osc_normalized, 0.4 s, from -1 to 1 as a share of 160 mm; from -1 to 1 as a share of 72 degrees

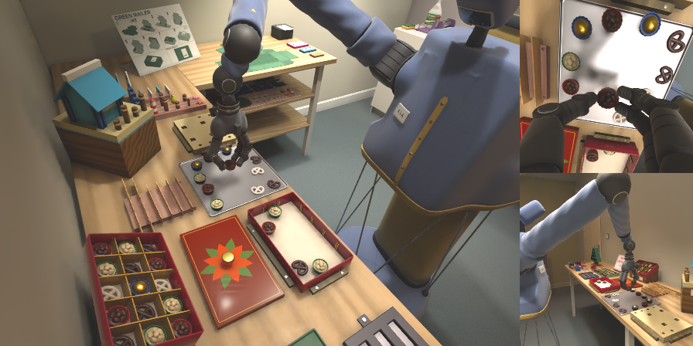R 688 -124 86, 0 1 -100, -94 -35 0, 31, tips 0 -27 177, 15 27 178, -15 26 178. Base. Camera 855 598 674, -27 -71 -65, -95 31 5

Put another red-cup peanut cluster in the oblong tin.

[-0.292, 0.600, -0.017, -0.006, -0.006, 0.412, 0.79, 0.000, 0.014, -0.004, 0.000, -0.010, -0.001, 0.000, 0.000, 0.000, 0.000, 0.000, 0.000]
